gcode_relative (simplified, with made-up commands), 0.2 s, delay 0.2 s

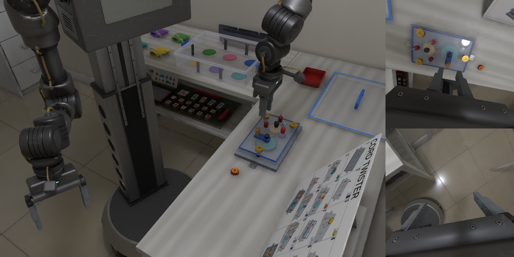R 333 -402 96, 23 -13 -97, -1 -99 13, 110. L 410 246 161, 0 0 -100, 33 -94 0, 30. Base. Camera 953 -413 789, -63 44 -64, 60 80 -4

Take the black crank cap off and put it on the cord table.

T2 G91 G1 X5.7 Y4.4 Z-8.5
